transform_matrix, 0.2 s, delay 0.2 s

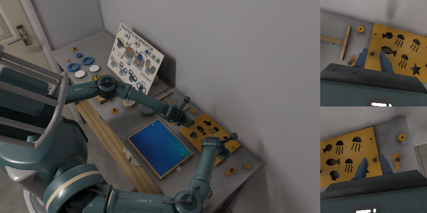R 652 -307 69, 54 0 -84, -1 -100 -1, 36. L 652 -78 68, 61 0 -79, 0 -100 0, 36. Base. Camera 85 -563 1049, 39 51 -77, 79 -62 0
right matrix: 0.843 -0.013 0.538 0.652 -0.015 -1.000 -0.002 -0.307 0.538 -0.006 -0.843 0.069; gripper: 0.036
left matrix: 0.790 -0.003 0.614 0.652 0.000 -1.000 -0.004 -0.078 0.614 0.003 -0.790 0.068; gripper: 0.036
base: 0.000 0.000 0.000

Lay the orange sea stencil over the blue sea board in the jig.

right matrix: 0.842 -0.014 0.539 0.653 -0.015 -1.000 -0.003 -0.308 0.539 -0.006 -0.842 0.063
left matrix: 0.787 -0.002 0.617 0.653 0.000 -1.000 -0.003 -0.078 0.617 0.003 -0.787 0.063
